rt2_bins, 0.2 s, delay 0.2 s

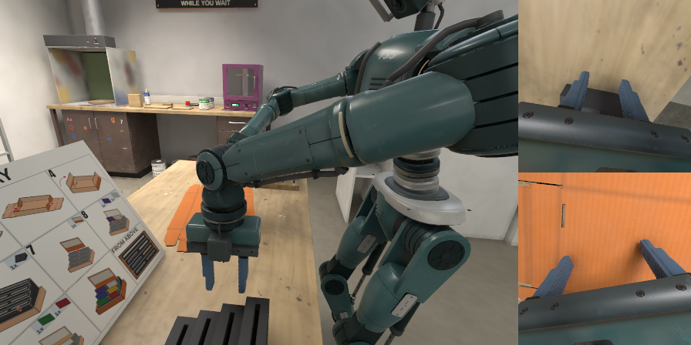R 523 34 18, 32 15 -94, 43 -90 0, 100. L 440 357 64, 0 3 -100, -100 4 0, 45. Base. Camera 372 702 399, 4 -93 -36, -100 -5 2

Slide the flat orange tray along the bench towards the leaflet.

0 112 144 128 128 128 132 22 141 102 131 127 128 132 254 128 128 128
